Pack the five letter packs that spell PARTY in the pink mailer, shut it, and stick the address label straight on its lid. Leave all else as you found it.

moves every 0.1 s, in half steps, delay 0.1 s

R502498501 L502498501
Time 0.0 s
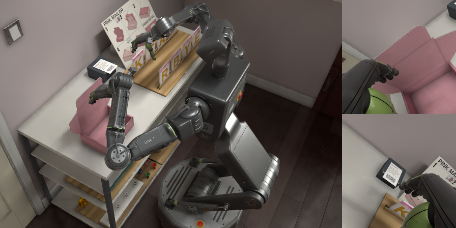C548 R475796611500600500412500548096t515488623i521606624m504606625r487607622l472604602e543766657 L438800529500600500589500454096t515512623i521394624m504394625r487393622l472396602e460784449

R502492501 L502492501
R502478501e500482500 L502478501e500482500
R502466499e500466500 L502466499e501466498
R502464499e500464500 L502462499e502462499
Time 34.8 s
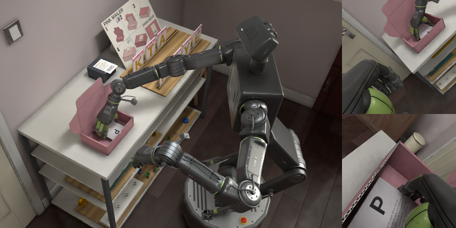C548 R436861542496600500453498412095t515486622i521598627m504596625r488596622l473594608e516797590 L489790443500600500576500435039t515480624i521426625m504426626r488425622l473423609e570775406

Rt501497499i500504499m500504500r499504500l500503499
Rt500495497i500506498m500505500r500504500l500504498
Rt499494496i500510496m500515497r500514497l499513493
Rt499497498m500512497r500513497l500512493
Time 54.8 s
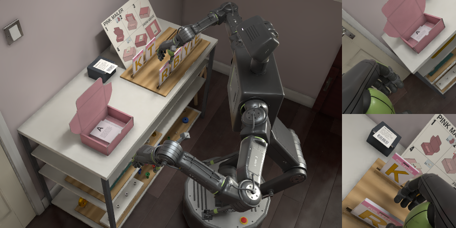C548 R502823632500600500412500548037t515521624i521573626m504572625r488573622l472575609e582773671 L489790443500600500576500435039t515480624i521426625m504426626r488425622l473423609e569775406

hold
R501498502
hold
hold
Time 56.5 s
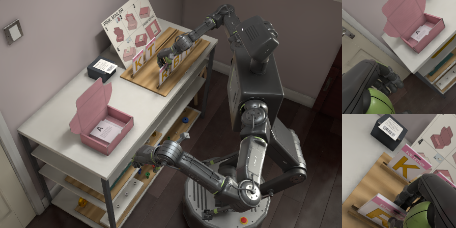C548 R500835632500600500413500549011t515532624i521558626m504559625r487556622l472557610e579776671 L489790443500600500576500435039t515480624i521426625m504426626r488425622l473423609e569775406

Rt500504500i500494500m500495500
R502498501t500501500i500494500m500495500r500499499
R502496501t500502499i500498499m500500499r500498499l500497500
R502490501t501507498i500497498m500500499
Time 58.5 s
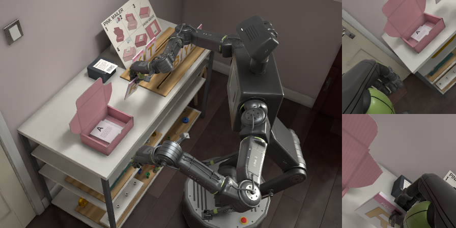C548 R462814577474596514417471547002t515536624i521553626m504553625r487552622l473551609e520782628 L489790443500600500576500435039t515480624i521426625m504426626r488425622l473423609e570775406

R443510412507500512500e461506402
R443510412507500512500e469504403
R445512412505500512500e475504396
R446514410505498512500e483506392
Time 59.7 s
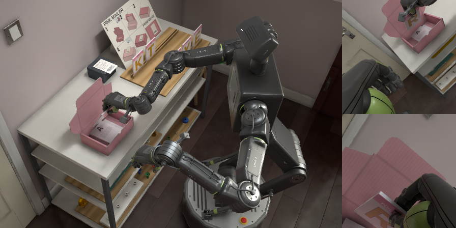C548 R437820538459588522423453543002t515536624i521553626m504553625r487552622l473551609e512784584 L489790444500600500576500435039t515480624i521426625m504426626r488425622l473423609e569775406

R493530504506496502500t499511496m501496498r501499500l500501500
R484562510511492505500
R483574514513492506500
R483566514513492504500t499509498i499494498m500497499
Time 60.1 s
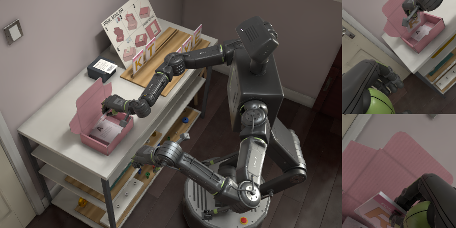C548 R434829539456586526422449538002t515535624i521553626m504553624r488552622l473552609e514790583 L489790443500600500576500435039t515480624i521426625m504426626r488425622l473423609e569775406

R491540508t500503499i500498499m500499499
R499514504t500499500i500501500m500501500r500501500l500501500
R501498502499500502500t500497500i500504500m500504500r500504500l500503500
R501498502498500499500t500500499i500501500m500501500r500501500l500501500
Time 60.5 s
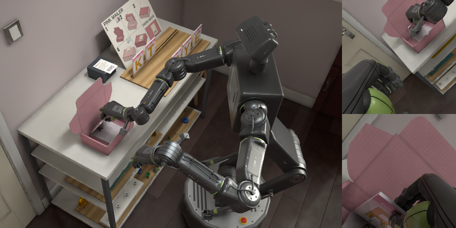C548 R432837540455584529422447533005t515534624i521554626m504553625r488552622l473552609e515793582 L489790443500600500576500435039t515480624i521426625m504426626r488425622l473423609e569775406

R509510499489502488500t500498500i500502500m500502500r500503500l500502500
R519522493480504475500t500495500i500508500m500507500r500508499l500507500
R524528491478506470500t500487501i500515500m500513501r500515500l499517501
R524528491478506470500t500495500i500507499m500507500r500509500l500507500
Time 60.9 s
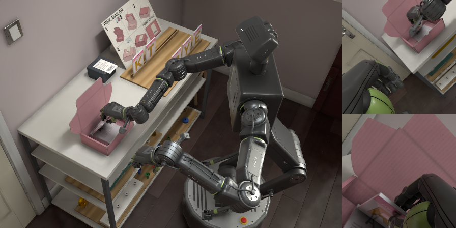C548 R435840539466591521417460539013t515530624i521559626m504559624r488558621l473557609e515794582 L489790443500600500576500435039t515480624i521426625m504426626r488425622l473423609e569775406

R524530491476506470500t500489500i500512500m500513501r500513500l498516500
R521528492478506470500r500509500l500510500e500498492
R514516496487504481500l500511500e499492491
Rl501504500
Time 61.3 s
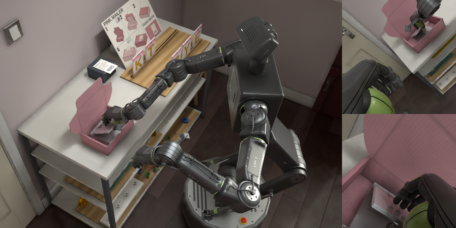C548 R440847536487599507413485548039t515519624i521573626m504573626r488573622l472575609e515794582 L489790443500600500576500435039t515480624i521426625m504426626r488425622l473423609e569775406

hold
hold
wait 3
R503496503
hold
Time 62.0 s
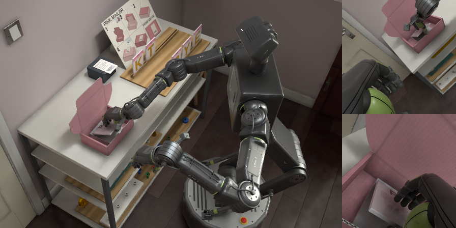C548 R440847536488599507413486548042t515517624i521574626m504574626r488575622l472577609e515794582 L489790443500600500576500435039t515480624i521426625m504426626r488425622l473423609e569775406

hold
R501498502
hold
R506474502495500494500e494480505
R512430502490500484500e487450517
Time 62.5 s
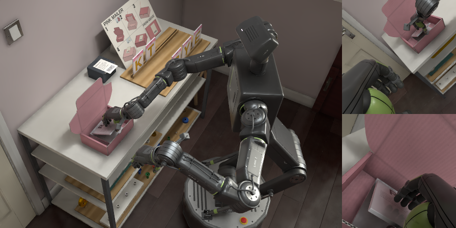C548 R440847536489599506413487548042t515517624i521574626m504574626r488575622l472577609e515792583 L489790443500600500576500435039t515480624i521426625m504426626r488425622l473423609e569775406

R521404519491500483500e482434538
R535410544491500487500t500501500e485442569
R541428571496500493500t500502500e495456593
R545442587e505476600
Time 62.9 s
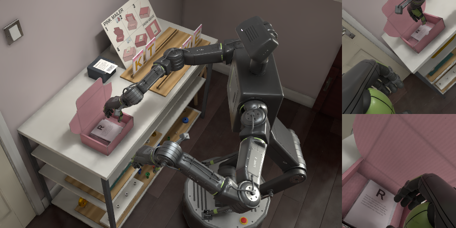C548 R445829542498600500413499548041t515518624i521574626m504574626r488575622l473577609e512780597 L489790443500600500576500435039t515480624i521426625m504426626r488425622l473423609e569775406

R544456595e513486600
R540468600499500498500
R535478603
R530484607
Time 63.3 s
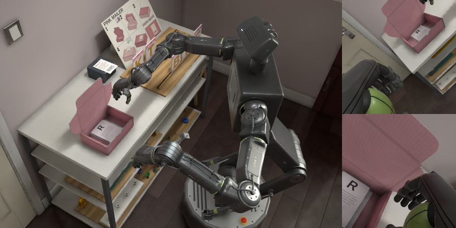C548 R454820562499600499412500548040t515519624i521574626m504574626r488575622l473577609e516778620 L489790443500600500576500435039t515480624i521426625m504426626r488425622l473423609e569775406

R527492611t500501500l500499500
R525496610e546494583
R524496608i500499500r500499500e553492581
R523496610e560494579
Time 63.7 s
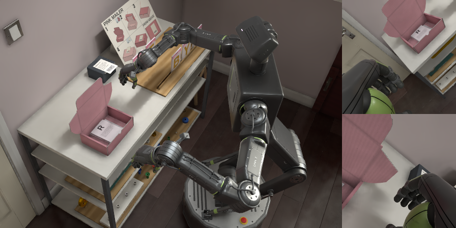C548 R459819586500600500412500548039t515520624i521574626m504574626r488575622l473576609e526778639 L489790443500600500576500435039t515480624i521426625m504426626r488425622l473423609e569775406

R526498608
R524496608
R523496610m500499500
R523496610
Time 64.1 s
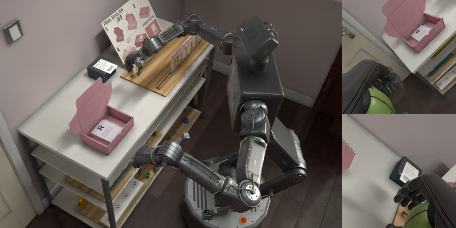C548 R463818609500600500412500548039t515520624i521573626m504574626r488574622l473576609e541777654 L489790443500600500576500435039t515480624i521426625m504426626r488425622l473423609e570775406

R524496606
R524496608e567484541
R522496607t500501500i500499500r500499500l500499500
R522496607
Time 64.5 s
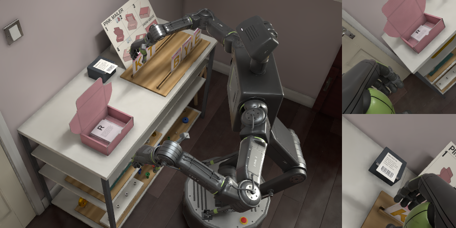C548 R468818633500600500412500548038t515520624i521573626m504573626r488574622l473576609e556775664 L489790443500600500576500435039t515480624i521426625m504426626r488425622l473423609e569775406

R524498608
R524498608
R526500606m500499500
R529506605500502500500
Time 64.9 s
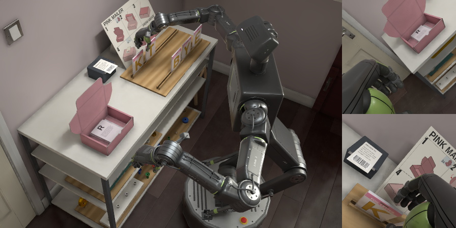C548 R472818656500600500412500548037t515521624i521572626m504573626r488573622l473575609e569774669 L489790443500600500576500435039t515480624i521426625m504426626r488425622l473423609e569775406

R529514603
R531522604
R527520577499500502500
R514508536
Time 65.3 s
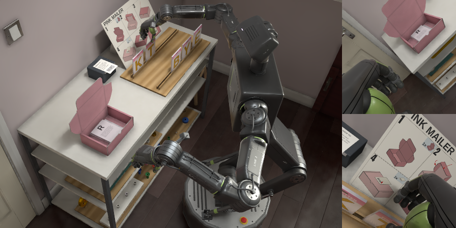C548 R478821677500600500413500549036t515521624i521572626m504572626r488573622l473575609e576773671 L489790443500600500576500435039t515480624i521426625m504426626r488425622l473423609e569775406

hold
hold
hold
hold
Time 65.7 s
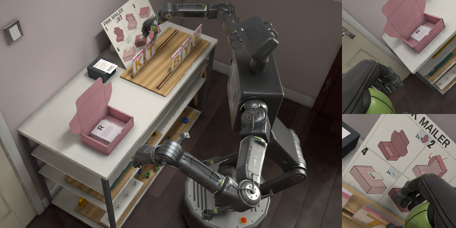C548 R479822681500600500413500549036t515521624i521572626m504572626r488573622l473575609e578773671 L489790443500600500576500435039t515480624i521426625m504426626r488425622l473423609e569775406

R501498496
hold
R501498496
hold
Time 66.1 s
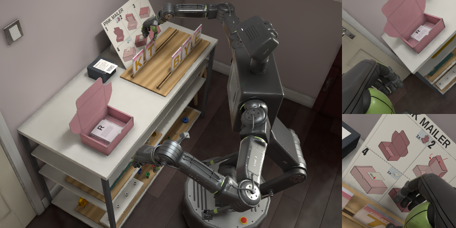C548 R479822681500600500413500549036t515521624i521572626m504572626r488573622l473575609e577773671 L489790444500600500576500435039t515480624i521426625m504426626r488425622l473423609e569775406

hold
hold
R502522501t500505500i500495500m500496500r500495500l500496500
R503548503i500493500m500494500l500491500
R505560506501500498500i500493500r500495500l500496500
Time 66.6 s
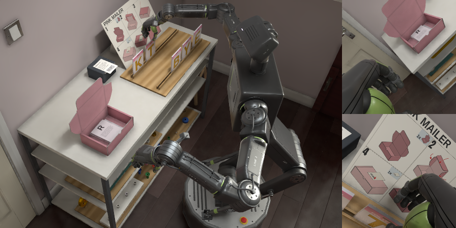C548 R479826681500600500413500549032t515523624i521570626m504570626r488571622l473573609e577774671 L489790443500600500576500435039t515480624i521426625m504426626r488425622l473423609e569775406

R502554507t500504500i500493500m500494500r500495500l500495500
R501534502t500504500i500493500m500494500r500495500l500495500
R502514499t500504500i500493500m500494500r500495500
R502502499t500504500i500493499m500494499r500494500l500494500
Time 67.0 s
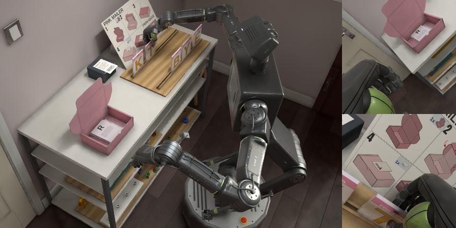C548 R479836682500600500413500549019t516528624i521561626m504563626r488564622l472566609e576775671 L489790444500600500576500435039t515480624i521426625m504426626r488425622l473423609e569775406

Rt499504500i500493499m500494499r500495500l500494500
R502500501t499504500i500494500m500495500r500494500l500494500
Rt500505500i500495500m500495500r500494500l500494500
R502500501t500505500i500496500m500496500r500494500l500494500
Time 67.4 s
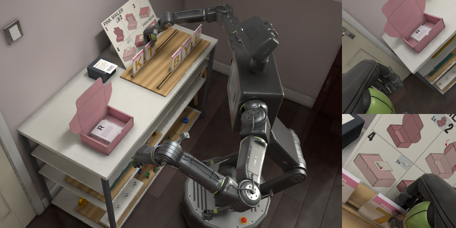C548 R479836682500600500413500549008t515532624i521554626m504556625r488558622l472559610e576775671 L489790444500600500576500435039t515480624i521426625m504426626r488425622l473423609e569775406

R502500499t500501500i500498500m500495500r500494500l500495500
Rt500504499i499496499m500500499r500493500l500494500
R502498499t501509497i499494497m500500499
R502496501t502513496i499493497m500500499r500498499
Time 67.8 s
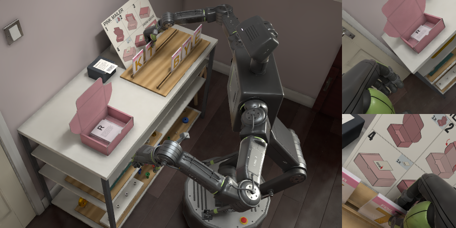C548 R480836682500600500413500549004t515533625i521552626m504553625r487551623l472552610e576775671 L489790443500600500576500435039t515480624i521426625m504426626r488425622l473423609e569775406

R500488500r500497498
R501456496t501513496i499493498m500498500l501498499
R508422488m500498499
R519410464i499492497
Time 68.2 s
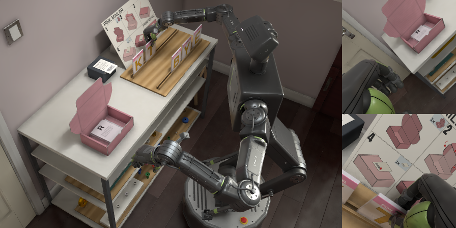C548 R479833681501600500413501548003t515534624i521552626m504553625r487551622l472551610e577775671 L489790444500600500576500435039t515480624i521426625m504426626r488425622l473423609e569775406

R527416439i500490496
R516432419
R500448406
R480468395e452500494
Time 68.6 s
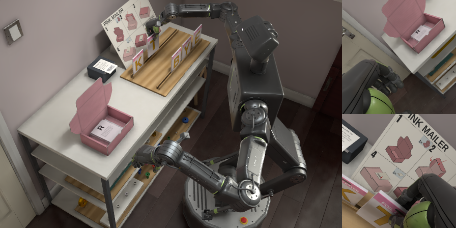C548 R483814667500600500413500549002t515534624i522552626m504552624r487550622l473549609e579772671 L489790443500600500576500435039t515480624i521426625m504426626r488425622l473423609e569775406

R468482394e435502488
R461490394e426502484
R463494395502498501500
R468494392503498503500
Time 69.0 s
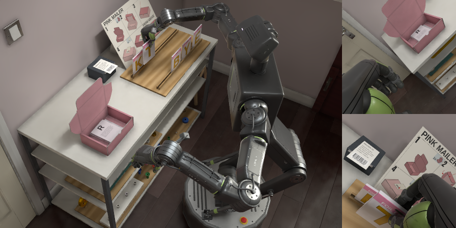C548 R476811644500600500413500549002t516534624i522552626m504552624r487550622l473549609e563773667 L489790443500600500576500435039t515480624i521426625m504426626r488425622l473423609e569775406

R472496393504500507500
R474498392505500510500
R476500392505500510500
R479504391507500512500
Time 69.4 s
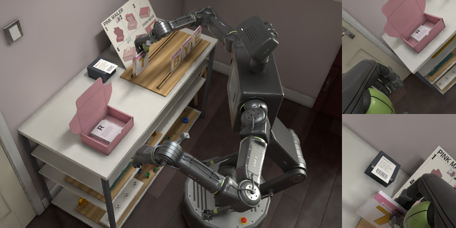C548 R470811620494600504413493548002t516534624i522552626m504552624r487550622l473549609e547775659 L489790443500600500576500435039t515480624i521426625m504426626r488425622l473423609e569775406

R481506392508500515500e425506444
R481506390509500517500
R481506392509500517500
R478510395508500515500t499512496m500499500r501498499
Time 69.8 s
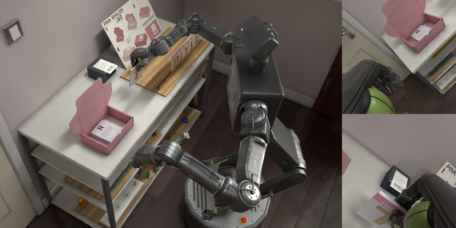C548 R465812596483598510414480547002t516534624i522552626m504552624r487550622l473549609e531778644 L489790443500600500576500435039t515480624i521426625m504426626r488425622l473423609e569775406

R471510395508500515500
R465510397508500515500e440506402
R461512400509500513500e449504401
R457510401507498512500e458506399
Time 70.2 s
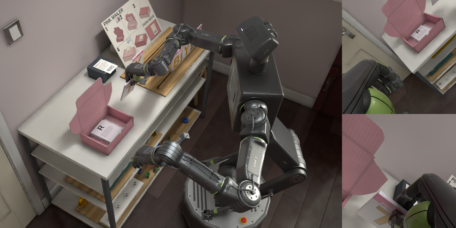C548 R457815573473595516417468546003t515534624i522552626m504552624r487550622l473549609e518780623 L489790443500600500576500435039t515480624i521426625m504426626r488425622l473423609e569775406

R452512404507498512500e466508398
R446512408507500512500e473508389
R445514408505500512500e482508388
R445514408505500512500e493506387
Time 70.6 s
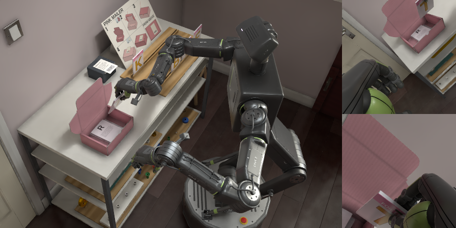C548 R446818552465591521420459544003t515534624i522552626m504552624r487550622l473549609e512781599 L489790443500600500576500435039t515480624i521426625m504426626r488425622l473423609e569775406

R449512415505500512500e501506387
R470506449
R491502487
R500498506
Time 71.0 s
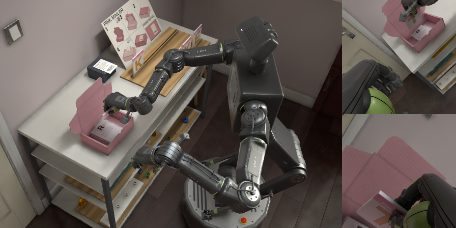C548 R437820537460588523423453543003t515534624i522552626m504552624r487550622l473549609e512782584 L489790443500600500576500435039t515480624i521426625m504426626r488425622l473423609e569775406

hold
hold
hold
R501498502
